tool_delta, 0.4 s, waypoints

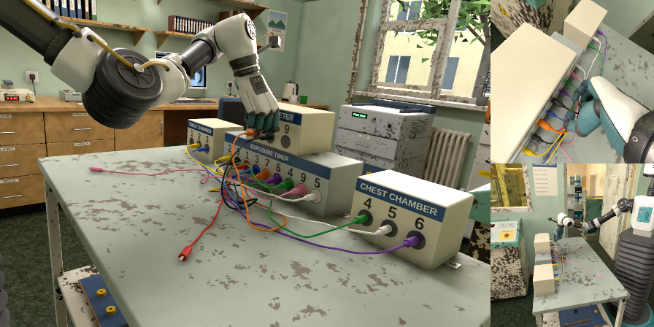R 44 142 805, -6 88 47, 63 40 -66, 11, tips 17 29 106, 17 65 108, 6 44 74, -10 40 66, -21 40 60. Base. Camera 1109, 2 27 96, 100 -8 0

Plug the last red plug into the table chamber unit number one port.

R465493492507460447501t500500500i500500500m500500500r500500499l500500500 B500500500
